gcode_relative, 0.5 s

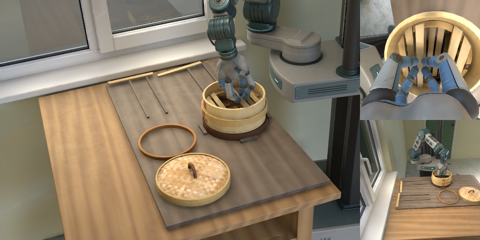R 333 207 117, -20 -4 -98, 82 -55 -14, 18, tips 0 -18 156, 18 0 156, 0 18 156, -18 0 156. Base. Camera 622 1754 1045, -4 -84 -54, -99 11 -8

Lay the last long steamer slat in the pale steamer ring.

G91 G1 X0.0 Y0.0 Z0.0 A0.0 B0.0 C0.0 S36.2
M100 (thumb) 0.0 -9.1 1.9
M100 (index) 11.0 0.0 2.0
M100 (middle) 0.0 11.0 2.0
M100 (ring) -12.5 0.0 2.8
